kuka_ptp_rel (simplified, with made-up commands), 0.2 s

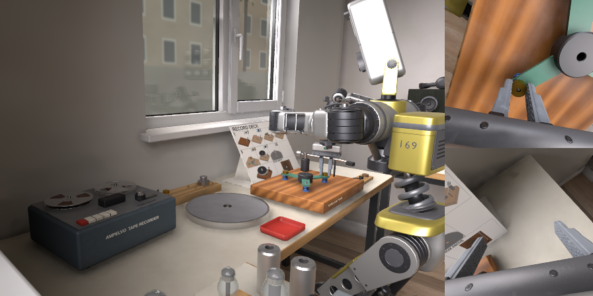R joints 78 67 -63 97 -115 80 41, 549 -404 952, 54 -14 -83, -24 -97 0, 110. L joints 86 -11 -95 84 -93 86 -152, 332 -141 813, 0 0 -100, 92 39 0, 22. Torso joints 313. Base. Camera -435 1052 1172, 76 -62 -19, -63 -77 1

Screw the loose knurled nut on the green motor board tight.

L: PTP_REL {A1 -0.13, A2 -0.01, A3 0.11, A4 -0.23, A5 0.28, A6 0.06, A7 -0.58}
L: GRIP(14.4)
